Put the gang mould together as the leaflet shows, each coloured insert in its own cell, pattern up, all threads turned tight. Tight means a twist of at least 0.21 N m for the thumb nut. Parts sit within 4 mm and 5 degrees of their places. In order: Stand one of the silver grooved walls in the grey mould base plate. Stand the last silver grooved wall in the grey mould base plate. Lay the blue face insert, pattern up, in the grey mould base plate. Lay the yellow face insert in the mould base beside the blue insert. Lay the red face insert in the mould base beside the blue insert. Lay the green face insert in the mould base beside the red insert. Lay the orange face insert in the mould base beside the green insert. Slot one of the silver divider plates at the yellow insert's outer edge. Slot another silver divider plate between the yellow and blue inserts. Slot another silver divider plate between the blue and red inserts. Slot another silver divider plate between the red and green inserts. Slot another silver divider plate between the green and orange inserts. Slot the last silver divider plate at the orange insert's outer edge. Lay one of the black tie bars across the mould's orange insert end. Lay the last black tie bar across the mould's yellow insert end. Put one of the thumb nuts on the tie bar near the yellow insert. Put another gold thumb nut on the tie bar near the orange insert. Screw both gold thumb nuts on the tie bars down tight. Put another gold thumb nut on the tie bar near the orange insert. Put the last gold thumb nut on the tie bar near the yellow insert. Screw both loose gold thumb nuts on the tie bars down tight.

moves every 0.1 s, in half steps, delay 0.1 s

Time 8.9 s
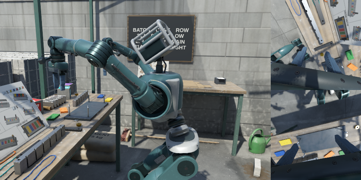C513 R448554606500600500484500401110e504529646 L404557490500600500425500566054e462513444

L474536406500446500500e502538446
L476536410500448500500e501534453
L478538417498452499500e502534458
L485536441500466500500e499532469
L490536464500480500500e500526477
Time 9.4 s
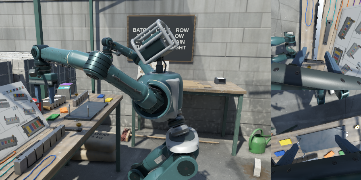C513 R448554606500600500484500401110e504528646 L397567466500600500402500521054e462522430

L494520485499490502500e499512489
L500506497
L502500501
hold
L499504502
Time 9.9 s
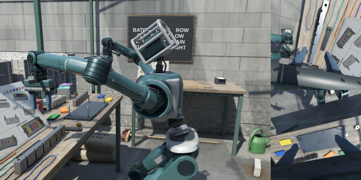C513 R448554606500600500484500401110e504528646 L396572461500600500401500511054e462526426

L496526505
L494554508
L496580505e485542486
L498596503501502498500
L499600502
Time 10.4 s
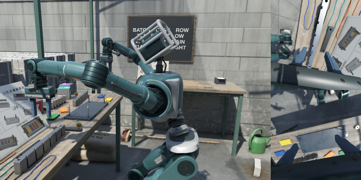C513 R448554606500600500484500401110e504529646 L395582462500600500401500512054e460531425

L502592501500500500500e490542487
L503570500e491538488
L500546500
L500532500
L500528500
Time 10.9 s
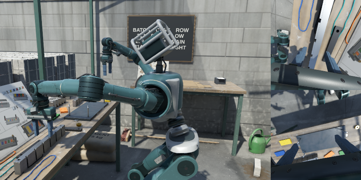C513 R448554606500600500484500401110e504528646 L395605462500600500401500512054e458542422

L500528500
L500528500
L501528498
L501524498
L500514500
